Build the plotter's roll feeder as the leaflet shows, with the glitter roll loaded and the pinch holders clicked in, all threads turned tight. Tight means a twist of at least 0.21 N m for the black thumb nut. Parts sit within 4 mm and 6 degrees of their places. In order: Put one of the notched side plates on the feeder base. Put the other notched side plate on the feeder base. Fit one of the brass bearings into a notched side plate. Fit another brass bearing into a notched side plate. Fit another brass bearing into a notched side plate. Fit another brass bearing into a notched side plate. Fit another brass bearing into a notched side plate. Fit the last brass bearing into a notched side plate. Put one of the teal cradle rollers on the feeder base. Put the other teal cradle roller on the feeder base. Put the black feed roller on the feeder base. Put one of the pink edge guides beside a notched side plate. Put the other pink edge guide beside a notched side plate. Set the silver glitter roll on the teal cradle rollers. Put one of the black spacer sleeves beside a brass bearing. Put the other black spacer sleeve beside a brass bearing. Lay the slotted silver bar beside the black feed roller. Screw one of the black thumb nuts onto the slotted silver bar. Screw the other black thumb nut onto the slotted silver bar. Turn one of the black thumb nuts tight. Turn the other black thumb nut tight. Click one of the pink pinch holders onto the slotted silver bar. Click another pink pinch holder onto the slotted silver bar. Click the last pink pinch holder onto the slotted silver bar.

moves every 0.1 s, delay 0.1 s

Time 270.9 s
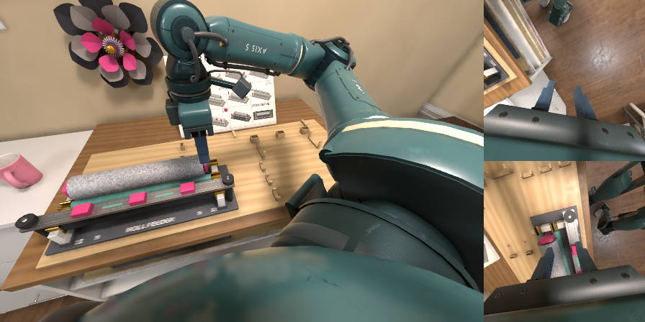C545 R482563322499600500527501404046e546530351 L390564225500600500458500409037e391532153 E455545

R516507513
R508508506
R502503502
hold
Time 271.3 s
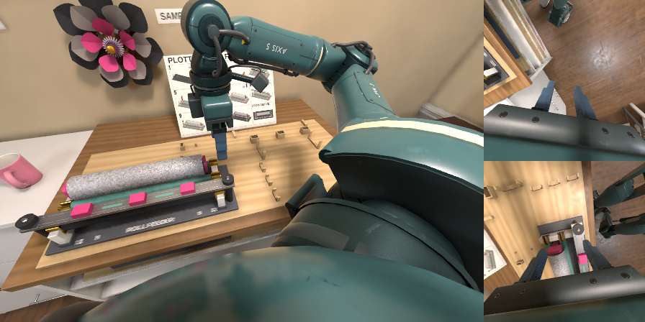C545 R488564327499600500527500404070e557531349 L390565225500600500458500409037e391532153 E455545

hold
hold
hold
hold
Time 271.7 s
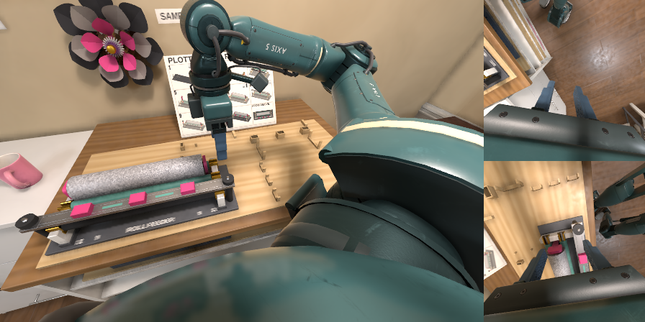C545 R487564327499600500527500404070e556531349 L390565225500600500458500409037e391532153 E455545

hold
hold
hold
hold
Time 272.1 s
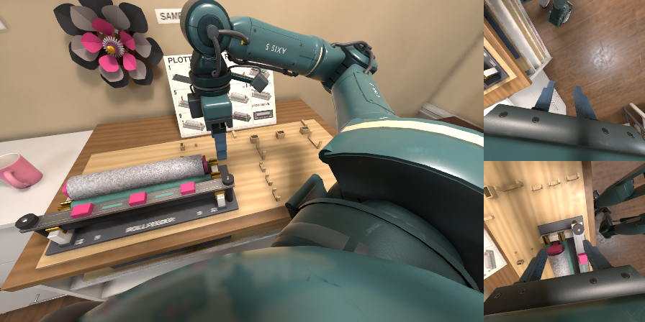C545 R487564327499600500527500404070e556531349 L390565225500600500458500409037e391532153 E455545

done
